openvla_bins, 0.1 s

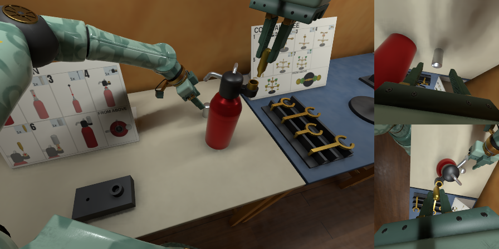R 167 -148 342, 0 64 76, -63 -59 50, 16. L 44 -95 624, 56 45 69, -18 -75 64, 65. Base. Camera 1397, 0 -64 -77

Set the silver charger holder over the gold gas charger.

128 128 128 128 128 128 1 128 128 128 128 128 128 150 128 128 128
